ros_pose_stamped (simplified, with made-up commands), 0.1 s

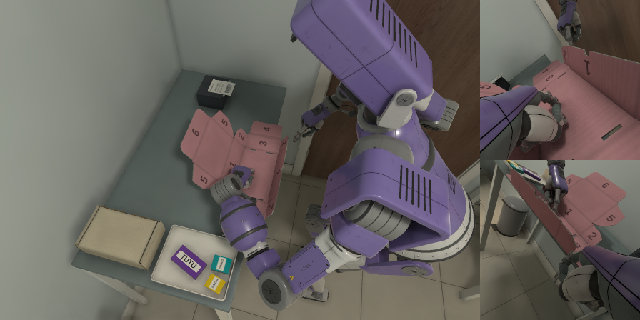R 223 -298 741, 4 3 -100, 82 56 5, 0, tips 33 78 94, 29 110 121, 5 40 64, -10 38 59. L 394 5 733, 0 -10 -99, -2 99 -10, 0, tips 33 -78 95, 29 -110 121, 6 -40 64, -10 -37 58. Base. Camera 236 501 1670, 18 -53 -83, -95 -32 -1
right_pose: {position: {x: 0.2229, y: -0.2977, z: 0.7408}, orientation: {x: 0.466, y: 0.884, z: 0.023, w: 0.009}}
right_gripper: {position: 0.0000}
right_thumb: {thumb_x: 0.0329, thumb_y: 0.0782, thumb_z: 0.0943}
right_index: {index_x: 0.0287, index_y: 0.1102, index_z: 0.1214}
right_middle: {middle_x: 0.0053, middle_y: 0.0403, middle_z: 0.0639}
right_ring: {ring_x: -0.0098, ring_y: 0.0375, ring_z: 0.0587}
left_pose: {position: {x: 0.3939, y: 0.0046, z: 0.7332}, orientation: {x: 0.008, y: -0.999, z: 0.052, w: 0.001}}
left_gripper: {position: 0.0000}
left_thumb: {thumb_x: 0.0327, thumb_y: -0.0776, thumb_z: 0.0950}
left_index: {index_x: 0.0288, index_y: -0.1102, index_z: 0.1213}
left_middle: {middle_x: 0.0057, middle_y: -0.0402, middle_z: 0.0643}
left_ring: {ring_x: -0.0096, ring_y: -0.0372, ring_z: 0.0582}
base: {forward: 0.0000, left: 0.0000, turn_left: 0.000}

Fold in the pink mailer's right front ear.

right_pose: {position: {x: 0.2314, y: -0.2869, z: 0.7478}, orientation: {x: 0.387, y: 0.921, z: 0.034, w: 0.007}}
right_thumb: {thumb_x: 0.0329, thumb_y: 0.0783, thumb_z: 0.0942}
right_index: {index_x: 0.0279, index_y: 0.1107, index_z: 0.1217}
right_middle: {middle_x: 0.0052, middle_y: 0.0400, middle_z: 0.0642}
right_ring: {ring_x: -0.0095, ring_y: 0.0371, ring_z: 0.0595}
left_pose: {position: {x: 0.3922, y: 0.0125, z: 0.7190}, orientation: {x: 0.005, y: -1.000, z: 0.018, w: 0.000}}
left_thumb: {thumb_x: 0.0326, thumb_y: -0.0777, thumb_z: 0.0948}
left_index: {index_x: 0.0260, index_y: -0.0783, index_z: 0.1262}
left_middle: {middle_x: 0.0057, middle_y: -0.0402, middle_z: 0.0642}
left_ring: {ring_x: -0.0096, ring_y: -0.0373, ring_z: 0.0582}
base: {forward: 0.0001, left: 0.0000, turn_left: 0.000}
